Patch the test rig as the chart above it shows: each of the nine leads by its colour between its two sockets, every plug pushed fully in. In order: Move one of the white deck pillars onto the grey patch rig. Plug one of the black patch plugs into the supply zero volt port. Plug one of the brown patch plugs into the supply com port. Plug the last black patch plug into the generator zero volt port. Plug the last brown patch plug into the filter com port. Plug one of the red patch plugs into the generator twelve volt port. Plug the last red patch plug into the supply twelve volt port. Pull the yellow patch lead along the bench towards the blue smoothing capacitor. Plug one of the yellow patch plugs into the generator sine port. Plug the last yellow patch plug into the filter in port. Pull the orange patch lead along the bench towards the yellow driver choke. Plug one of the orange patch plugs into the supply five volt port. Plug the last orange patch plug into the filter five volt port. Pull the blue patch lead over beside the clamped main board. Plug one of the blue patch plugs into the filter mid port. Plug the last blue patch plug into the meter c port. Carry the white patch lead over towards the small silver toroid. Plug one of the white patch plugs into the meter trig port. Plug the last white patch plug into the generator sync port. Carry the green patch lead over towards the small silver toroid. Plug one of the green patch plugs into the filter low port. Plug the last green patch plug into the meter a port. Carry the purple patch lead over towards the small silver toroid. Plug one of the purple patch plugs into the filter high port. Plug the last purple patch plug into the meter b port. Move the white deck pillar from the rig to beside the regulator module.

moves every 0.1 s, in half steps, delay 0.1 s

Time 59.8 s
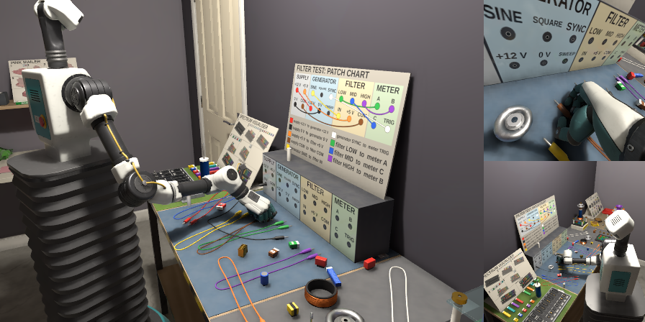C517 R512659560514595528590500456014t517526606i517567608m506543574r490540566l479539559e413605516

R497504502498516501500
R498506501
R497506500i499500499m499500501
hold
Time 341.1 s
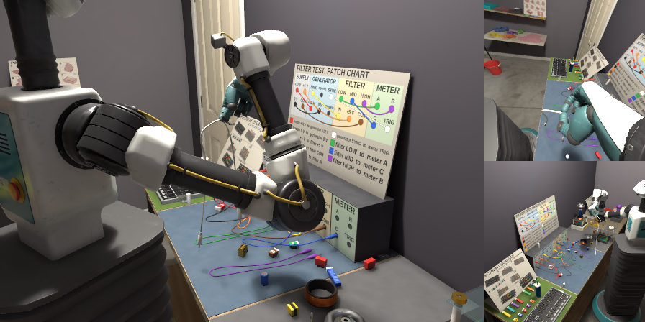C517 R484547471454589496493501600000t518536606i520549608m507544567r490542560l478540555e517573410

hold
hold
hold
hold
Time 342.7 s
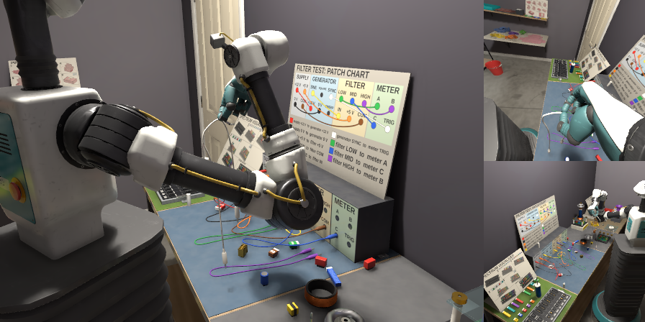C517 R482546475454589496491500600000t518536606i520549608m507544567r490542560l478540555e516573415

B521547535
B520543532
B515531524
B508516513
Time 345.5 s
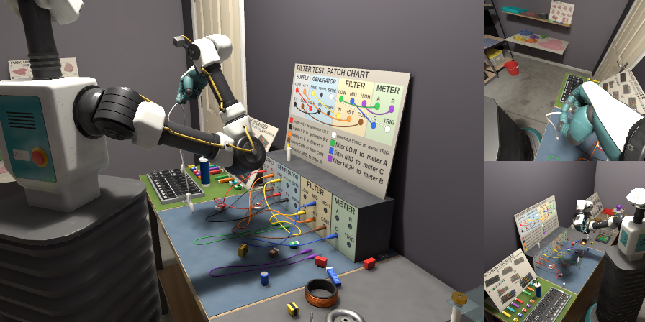C517 R447546539457589484467501594000t518536606i520549607m507544568r490542560l478540555e495573489

hold
hold
hold
hold
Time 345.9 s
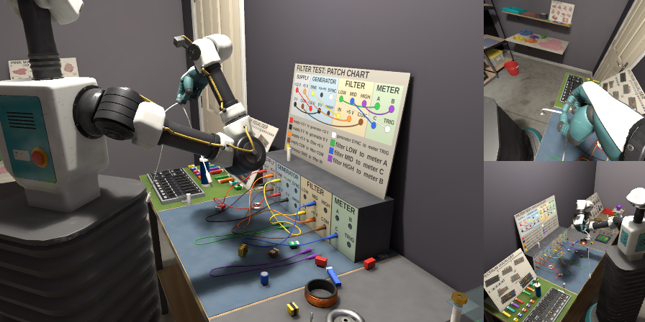C517 R447546539457589484467501594000t518536606i520549607m507544568r490542560l478540555e495573489

hold
hold
hold
hold
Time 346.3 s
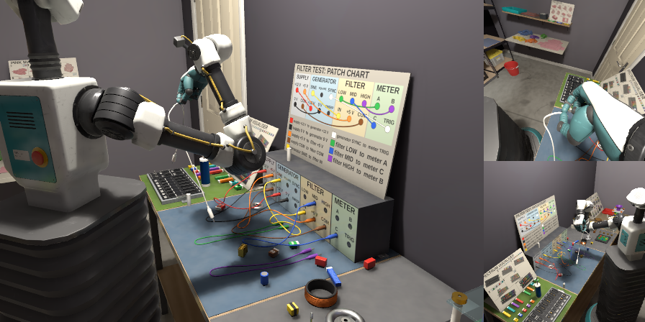C517 R447546539457589484467501594000t518536606i520549607m507544568r490542560l478540555e495573489

hold
hold
hold
hold
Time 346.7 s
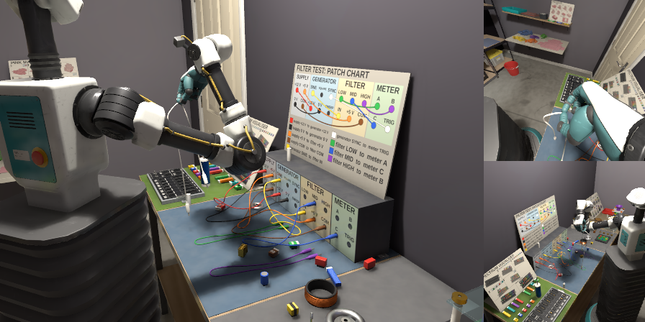C517 R447546539457589484467501594000t518536606i519549607m507544568r490542560l478540555e495573489

hold
hold
hold
hold
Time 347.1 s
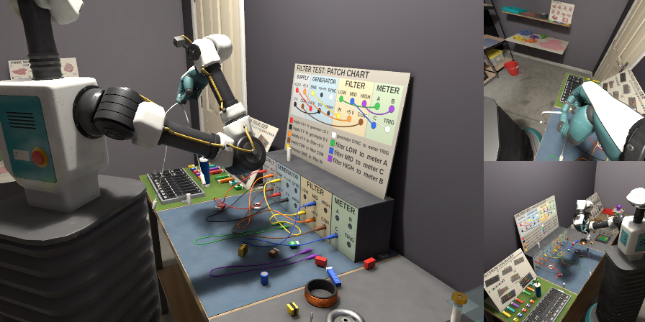C517 R447546539457589484467501594000t518536606i520549607m507544568r490542560l478540555e495573489

hold
hold
hold
hold
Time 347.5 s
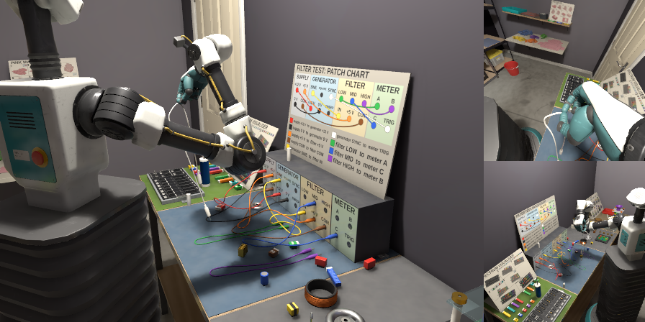C517 R447546539457589484467501594000t518536606i520549607m507544568r490542560l478540555e495573489

hold
hold
hold
hold
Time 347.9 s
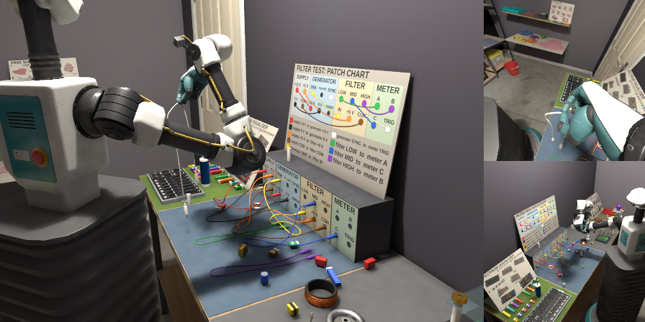C517 R447546539457589484467501594000t518536606i520549607m507544568r490542560l478540555e495573489

hold
hold
hold
hold
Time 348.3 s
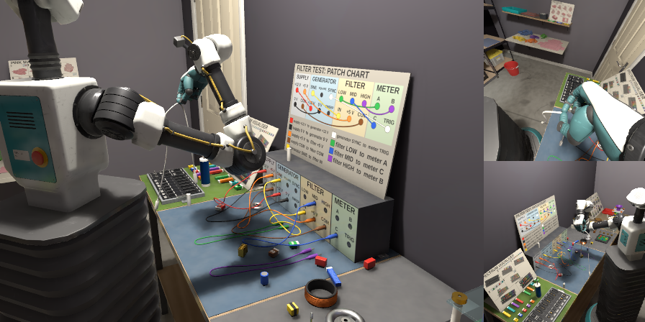C517 R447546539457589484467501594000t518536606i520549607m507544568r490542560l478540555e495573489

hold
hold
hold
hold
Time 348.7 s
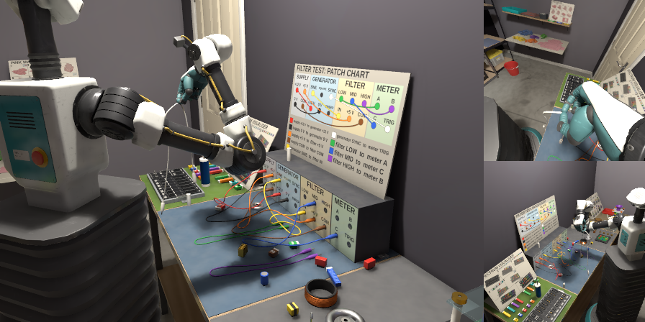C517 R447546539457589484467501594000t518536606i520549607m507544568r490542560l478540555e495573489

hold
hold
hold
hold
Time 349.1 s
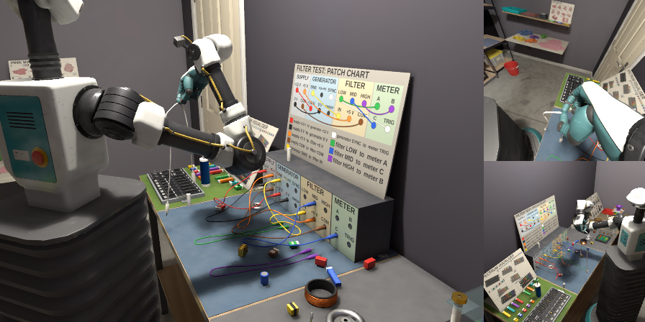C517 R447546539457589484467501594000t518536606i520549607m507544568r490542560l478540555e495573489

hold
hold
hold
hold
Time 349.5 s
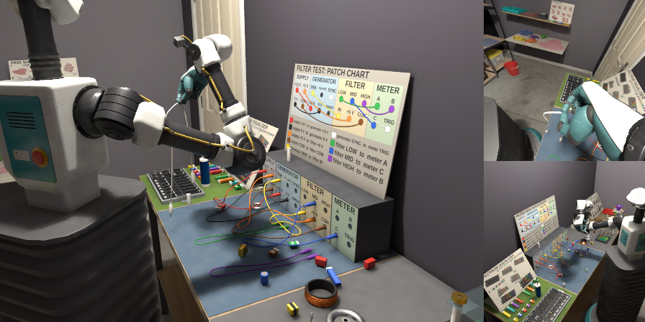C517 R447546539457589484467501594000t518536606i520549607m507544568r490542560l478540555e495573489

hold
hold
hold
hold
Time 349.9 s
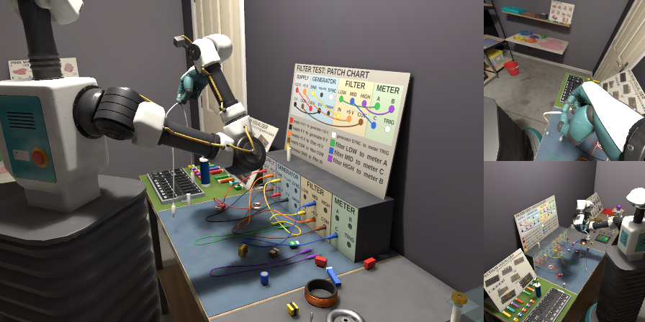C517 R447546539457589484467501594000t518536606i520549607m507544568r490542560l478540555e495573489

hold
hold
hold
hold
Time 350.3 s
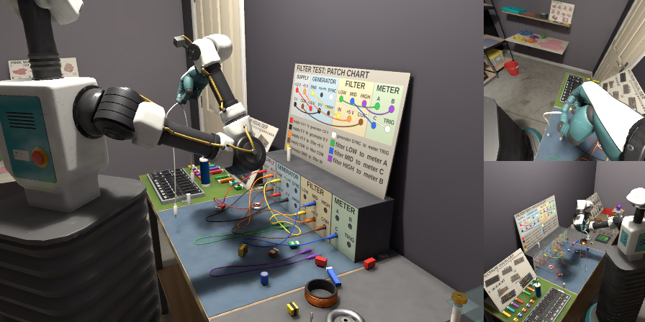C517 R447546539457589484467501594000t518536606i520549607m507544568r490542560l478540555e495573489

hold
hold
hold
hold
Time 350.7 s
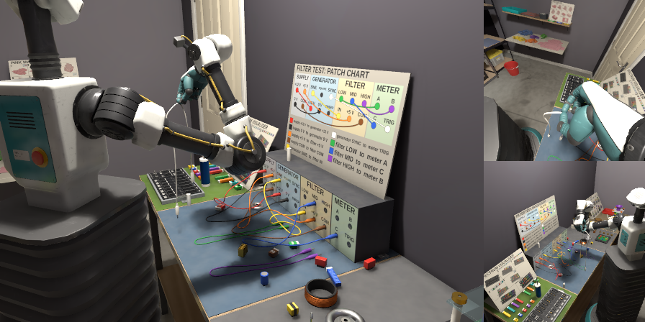C517 R447546539457589484467501594000t518536606i520549607m507544568r490542560l478540555e495573489

hold
hold
hold
hold
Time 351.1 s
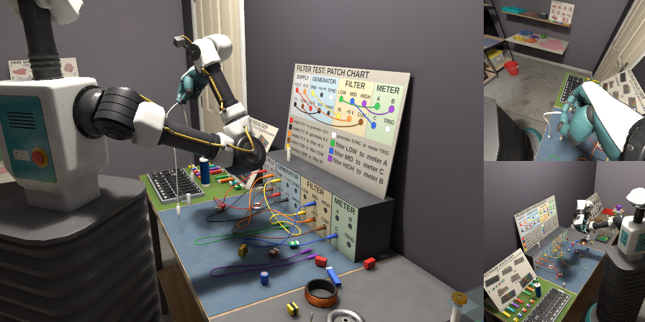C517 R447546539457589484467501594000t518536606i520549607m507544568r490542560l478540555e495573489

hold
hold
hold
hold
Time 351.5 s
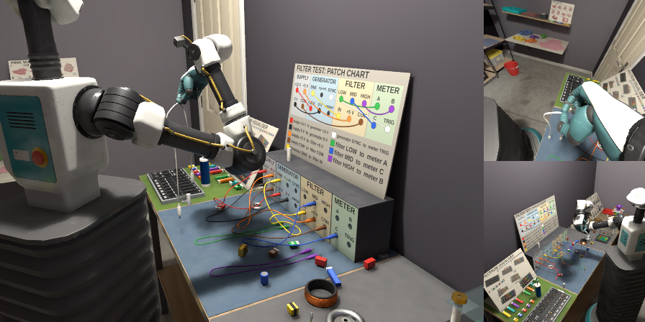C517 R447546539457589484467501594000t518536606i520549607m507544568r490542560l478540555e495573489

hold
hold
hold
hold
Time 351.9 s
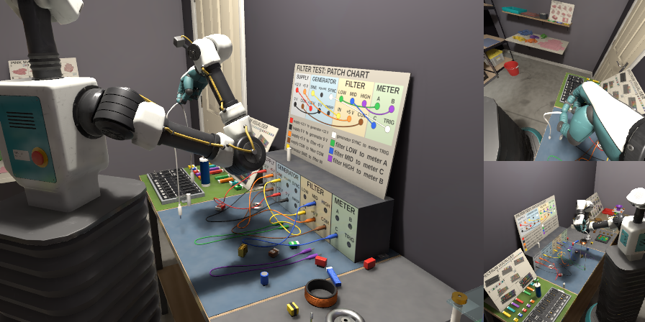C517 R447546539457589484467501594000t518536606i520549607m507544568r490542560l478540555e495573489

hold
hold
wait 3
R496506501
R497516502499504498500
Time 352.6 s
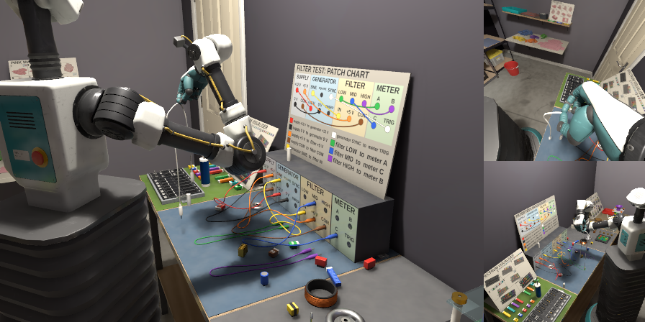C517 R447546539457589484467501594000t518536606i520549607m507544568r490542560l478540555e495573489

R496530505497504500500
R493542508494506502500
R492554509489506506500
R494562512484510509500
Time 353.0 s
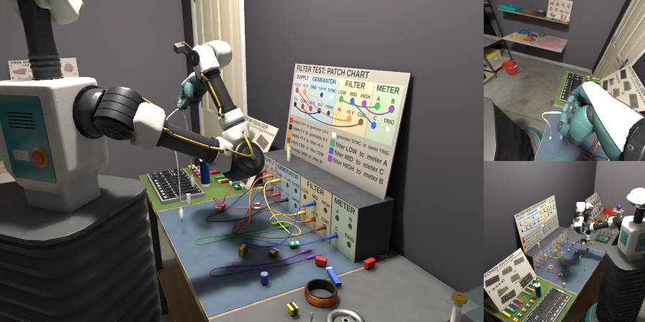C517 R447552540456588483469503595000t518536606i520549607m507544568r490542560l478540555e494578487

R497566517482518513500
R500566520481526514500
R503558520481532511500
R505552521483534510500
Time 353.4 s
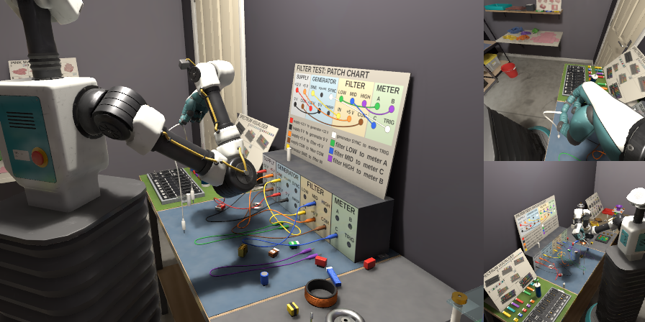C517 R447565543447582478479512597000t518536606i520549607m507544568r490542560l478540555e488588483

R507546520484536509500
R508542521486538508500
R510538520488538507500
R511536519488538507500
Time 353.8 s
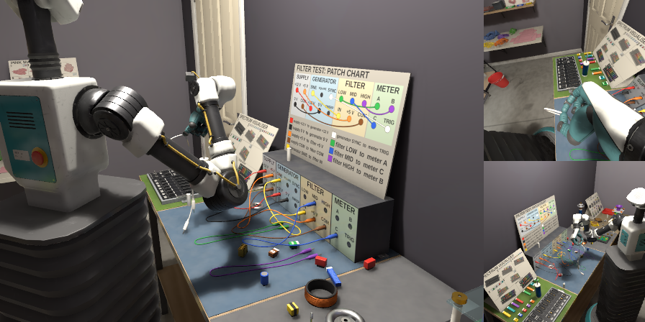C517 R448575547436575484502523597000t518536606i520549607m507544568r490542560l478540555e481596480

R512538516489538506500
R514538515489538506500
R515538514491538504500
R517536513492540503500
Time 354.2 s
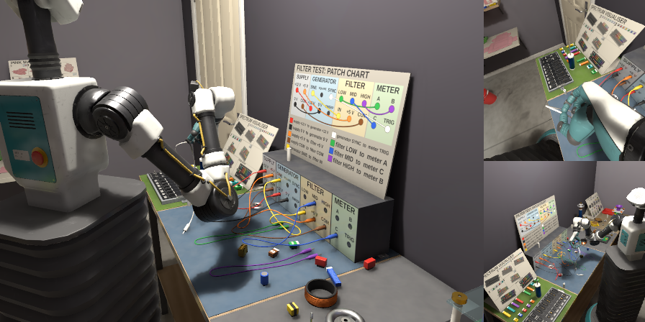C517 R451583551430571495525531592000t518536606i520549607m507544568r490542560l478540555e475602477

R517538510492540503500
R518536507494540502500
R521536505494540502500
R521536505494540502500
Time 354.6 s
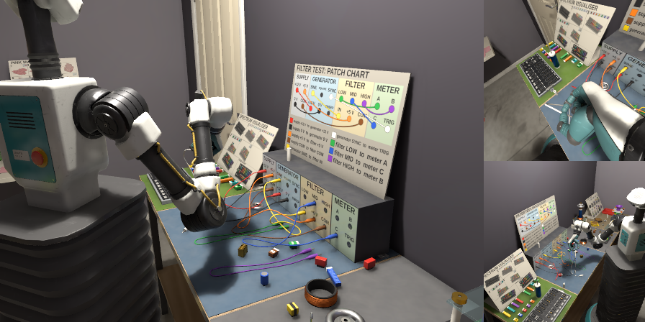C517 R455591554429569511548537580000t518536606i520549607m507544568r490542560l478540555e467608474

R520534503494540502500
R518534501494540502500
R518532501494540505500
R518532501492540506500
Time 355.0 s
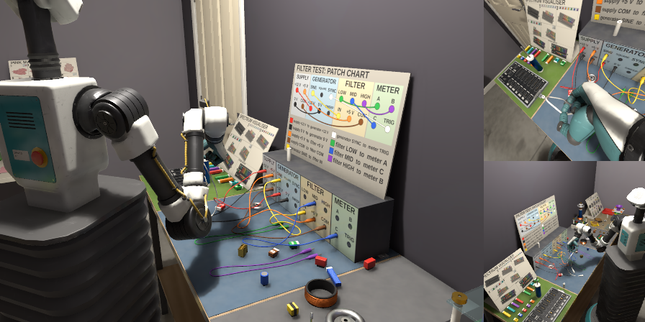C517 R460598555433569528567541562000t518536606i520549607m507544568r490542560l478540555e456613473

R520532500492538506500
R521534502491538504500
R524534502489538506500
R525536504488538507500
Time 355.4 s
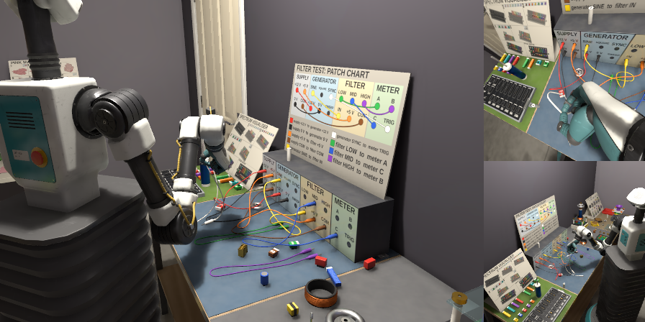C517 R465605555439568541579547540000t518536606i520549607m507544568r490542560l478540555e447616473

R528538504485538506500
R532538506485538506500
R538538507485538506500
R540540507485536506500
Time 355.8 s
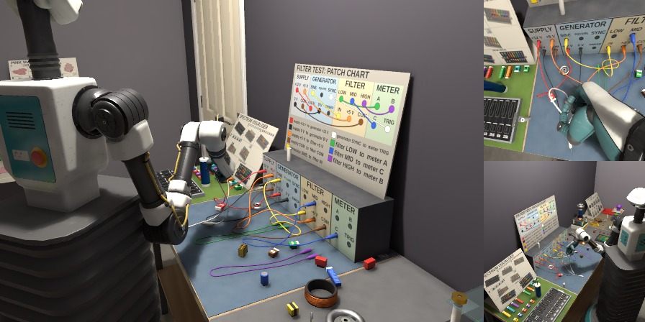C517 R471613556448569549584553514000t518536606i520549607m507544568r490542560l478540555e441617476

R540538507484536505500
R542538509484536505500
R542538509484536505500
R544538509484538505500
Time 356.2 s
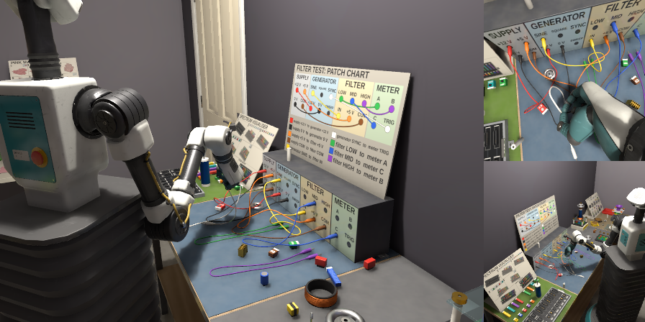C517 R480621558457573554581557487000t518536606i520549607m507544568r490542560l478540555e442616479

R543534508482536503500
R542532509481536501500
R537528510478534501500
R534526509478534501500
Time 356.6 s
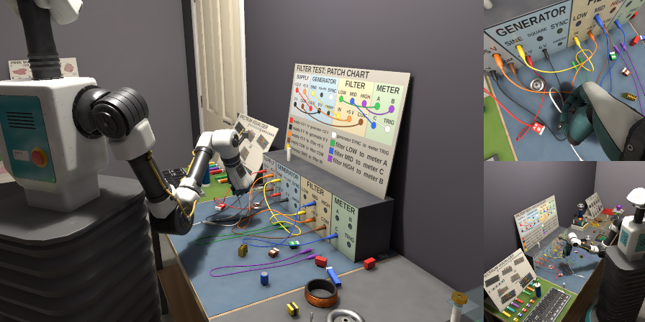C517 R490629560469578554573556461000t518536606i520549607m507544568r490542560l478540555e445614484

R533522508477534499500
R529520506478534497500
R523516508477534492500
R518514507476532491500
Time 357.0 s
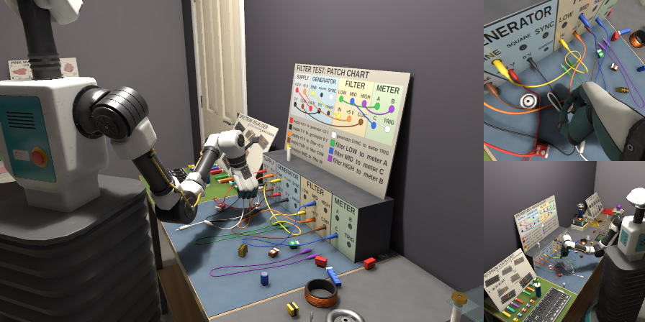C517 R497635561480586547561548437000t518536606i520549607m507544568r490542560l478540555e447610494

R515512506476530488500
R514512505478530484500
R511512504479528481500
R510512503479526478500
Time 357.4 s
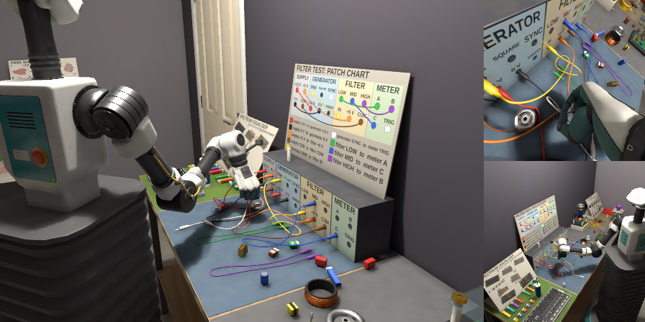C517 R502638562497594535549532419000t518536606i520549607m507544568r490542560l478540555e445606503

R510510500479522475500
R507510500481518474500
R508508501485514476500
R508508501487512480500
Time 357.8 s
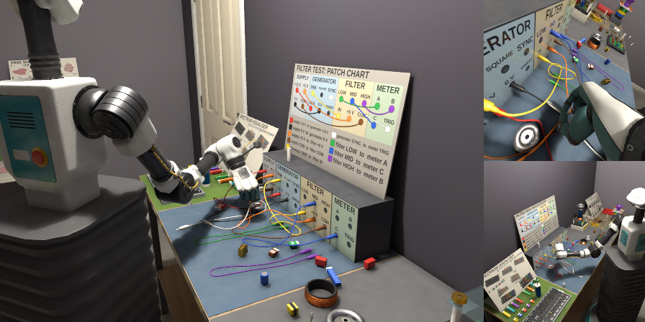C517 R505641562516597520538513409000t518536606i520549607m507544568r490542560l478540555e443602510

R507504500491508484500
R504502499493506488500
R502498499
hold
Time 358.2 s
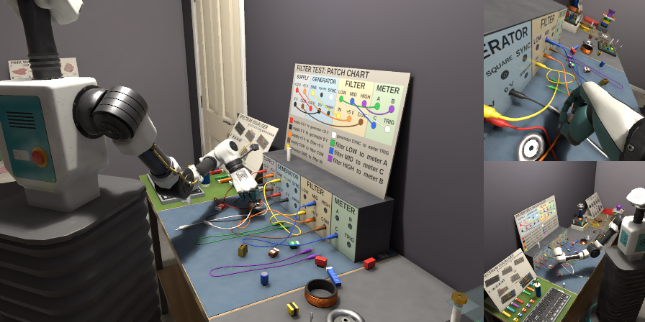C517 R507643562528595512533502406000t518536606i520549607m507544568r490542560l478540555e443599513

hold
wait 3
R499498498
hold
R500496497
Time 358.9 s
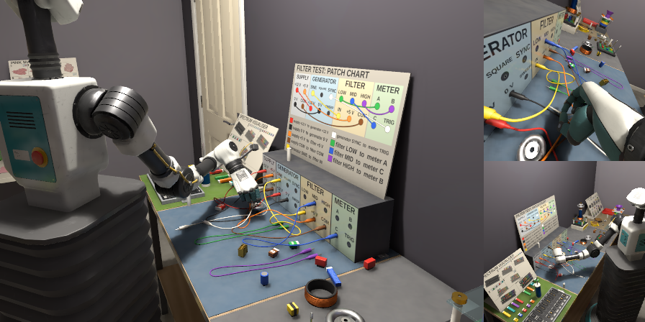C517 R508643562529595511533501406000t518536606i520549607m507544568r490542560l478540555e443599513

hold
R498496497
hold
Rt500501499i500498498m500500501r500499501
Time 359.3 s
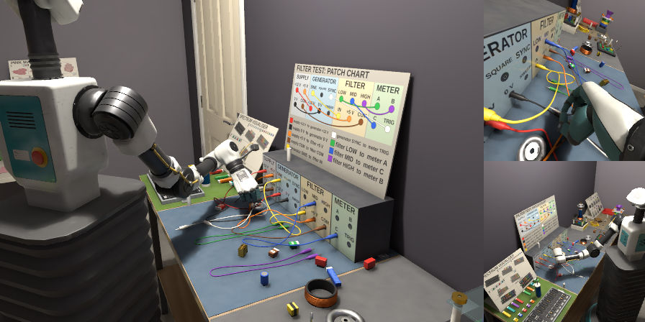C517 R508643562529595511533501406000t518536606i520549607m507544568r490542560l478540555e443599513

Rt500498500i499505500m500500502r500499503l500500502
Rt500494501i498513500m500498504r500498504
R497496500t500493503i498516501m500498504
Rt500495501m500499503r500500502l500500502
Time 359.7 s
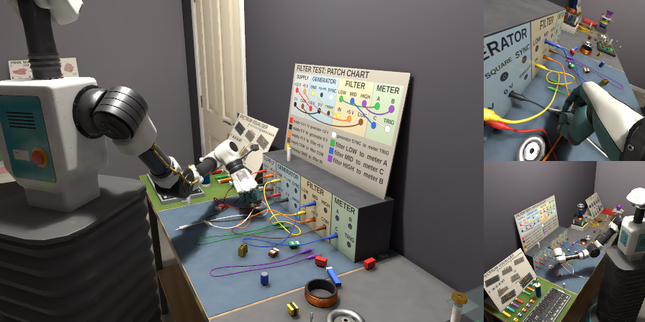C517 R508643562529595511533501406003t518532606i519557607m507543570r490540564l478540557e443599513

Rr500500502
Rm499502502
hold
Rl501499501
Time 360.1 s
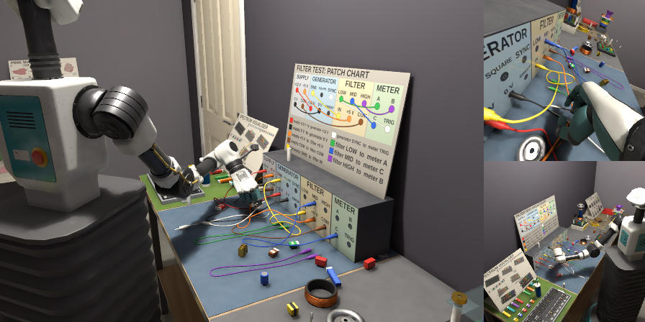C517 R508643562529595511533501406011t518529607i518565608m506543573r490540566l478540558e443599513

hold
R505490496500492503500
R517480490500478510500
R529470481502464513500
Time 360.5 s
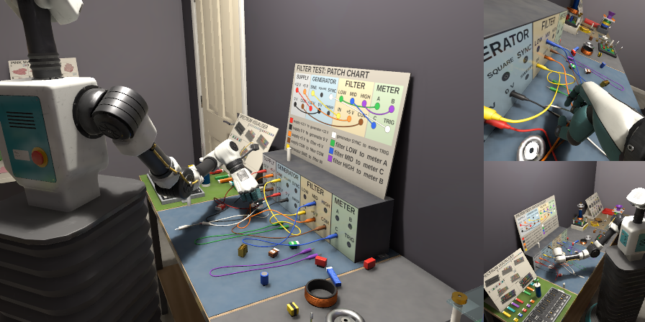C517 R508642562527595512536502407011t518529607i518566608m506543574r490540566l479539559e443600513

R531460475504452515500
R524456472504444512500
R513452473506442508500
R500456473507442502500
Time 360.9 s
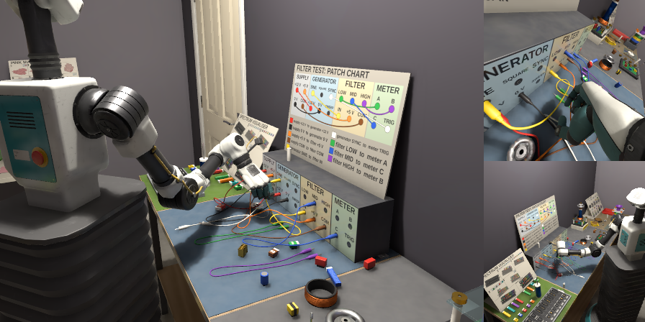C517 R514635557513597521564508424011t518529607i518566608m506544574r490540566l479539559e447605504

R490460473509442498500
R479470471512442496500
R471480467512444493500
R464492462513444490500
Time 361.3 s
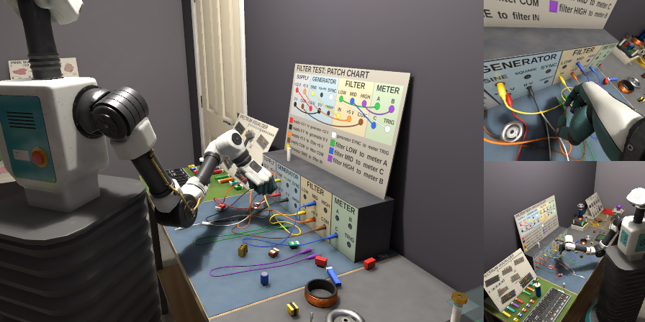C517 R511629552503595531589512455011t518529607i518566608m506544574r490540566l479539559e447612489

R459502455512444489500
R454510452510444487500
R454516447506444485500
R449516448505444486500
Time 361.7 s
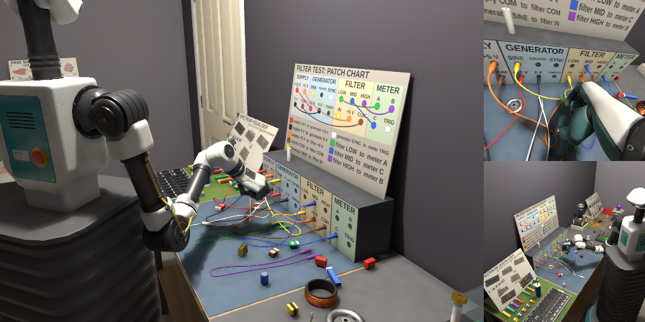C517 R503630544497592538600506493011t518529607i518566608m506544574r490540566l479539559e444618467

R448516449503446488500
R449512458502454489500
R456508468500464493500
R469502481500476497500
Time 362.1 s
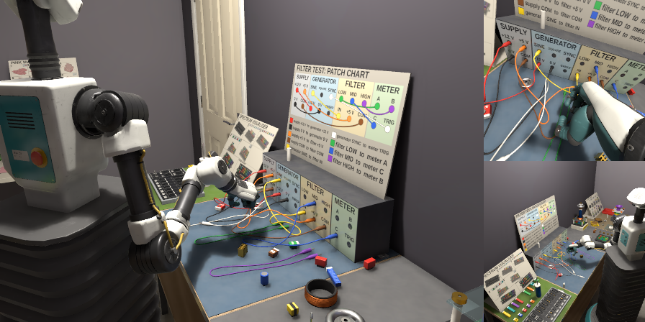C517 R493633534492592537596497527011t518529607i518566608m506544574r490540566l479539559e442616441

hold
hold
R500500503500500500500
hold
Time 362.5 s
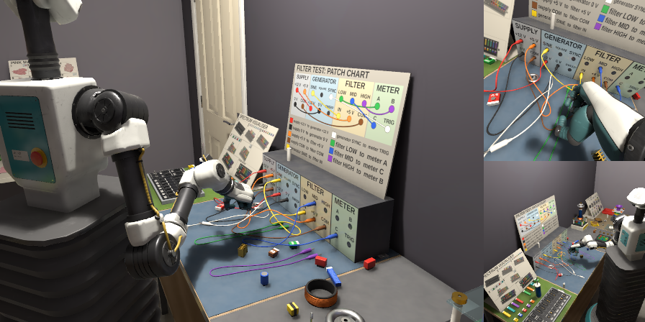C517 R490633532489592537594497535011t518529607i518566608m506544574r490540566l479539559e443613434

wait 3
R500498503
R501498504
hold
hold
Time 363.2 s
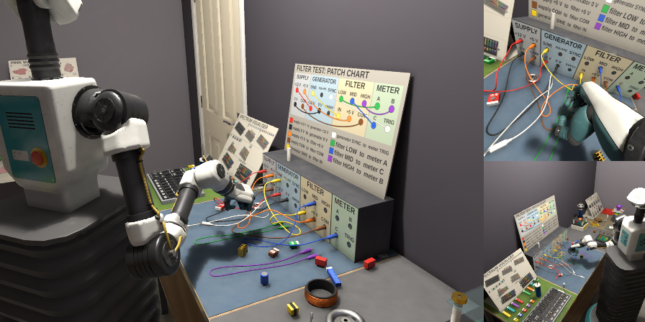C517 R491634532490592537594497535011t518529607i518566608m506544574r490540566l479539559e443613434

R498498504
hold
B501501499
B506508494
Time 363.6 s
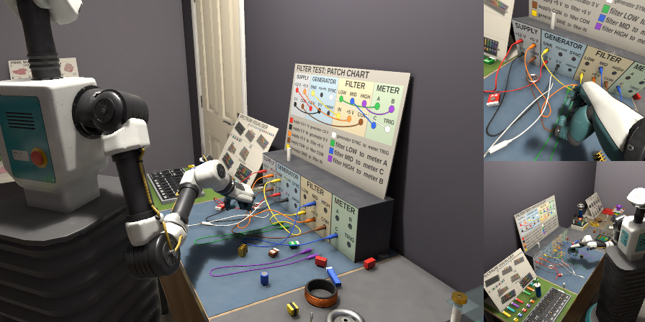C517 R491634532490592537594497535011t518529607i518566608m506544574r490540566l479539559e443614435

B514519486
B523531477
B530539471
B532541469
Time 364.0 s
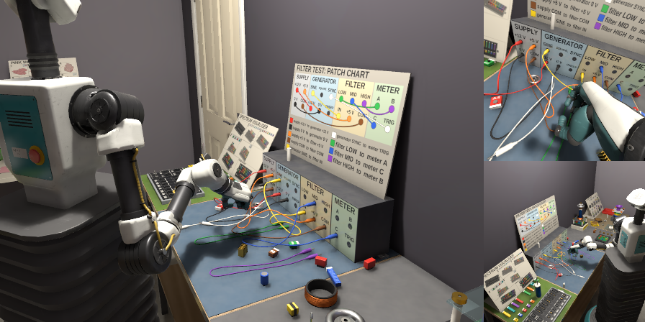C517 R488634536491592538595497530011t518529607i518566608m506544574r490540566l479539559e435614441

B528537472
B520528479
B510513489
hold
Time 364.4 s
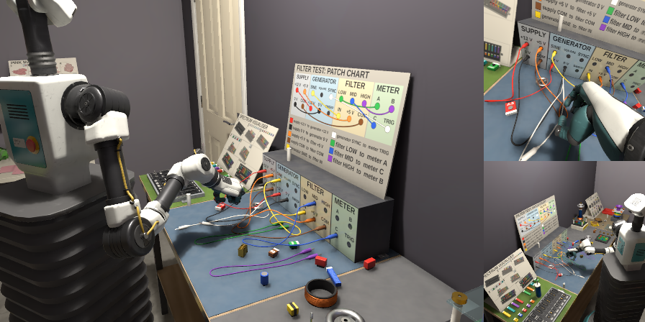C517 R482634546494593537597497523011t518529607i518566608m506544574r490540566l479539559e424613452

hold
hold
hold
hold
